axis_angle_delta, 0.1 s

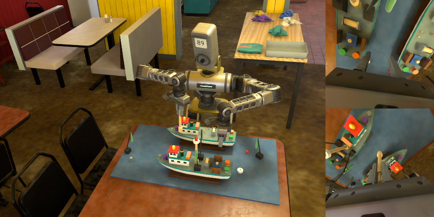R 423 -97 302, 0 0 -100, -54 -84 0, 11. L 466 134 175, 0 -5 -100, -100 -9 0, 50. Base. Camera 1723 229 1212, -80 -26 -55, -27 96 -6

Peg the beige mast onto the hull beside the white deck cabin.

right position: -3.7 3.7 0.6; rotation: 0.20 0.24 -0.95 1.2; gripper: 0.0
left position: 1.6 4.7 -2.1; rotation: 0.82 0.07 0.56 1.8
base: 0.0 0.0 0.0
